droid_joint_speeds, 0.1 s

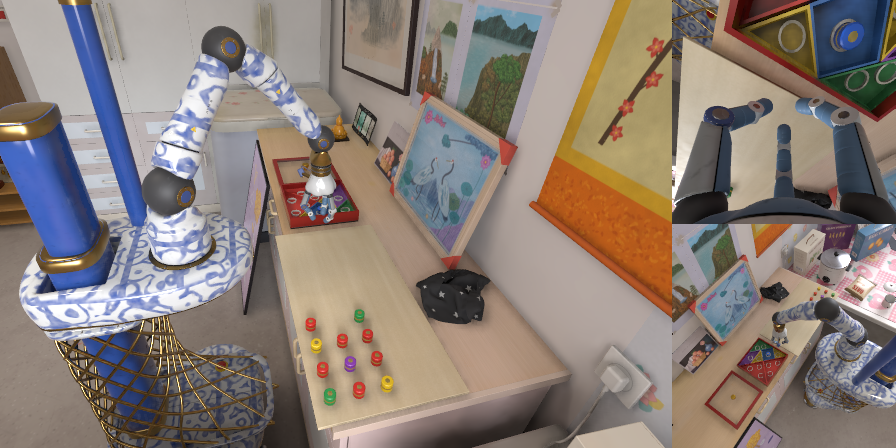R joints -47 32 -31 115 26 38 -1, 448 153 72, 1 1 -100, 100 0 1, 32, tips 0 -23 146, 20 12 147, -21 12 147. Torso joints 524. Base. Camera 223 -821 723, 22 79 -56, 97 -25 4

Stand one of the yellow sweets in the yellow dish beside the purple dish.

[0.61, -0.29, -0.01, 0.52, -0.06, -0.27, -0.69, 0.78, 0.000, 0.000, 0.000, 0.000, 0.000, 0.000, 0.000, 0.000, 0.000, 0.000, 0.000, 0.000, 0.00]
